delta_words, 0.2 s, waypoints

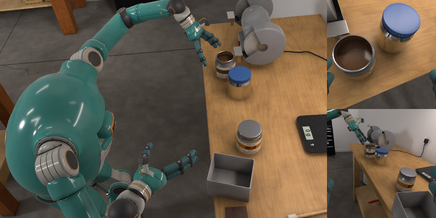R -82 805 582, 49 17 86, 87 -18 -46, 126, tips 0 -75 146, 12 74 147, -12 74 147. L 83 903 1136, 53 78 -34, -41 -11 -90, 126, tips 0 75 145, 12 -74 147, -12 -74 147. Camera 1047, -9 73 68, 99 13 0

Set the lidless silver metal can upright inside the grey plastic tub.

R down 1 tipaway 0 L right 10 away 13 tipaway 4 ccw 10 tipright 1i500500500
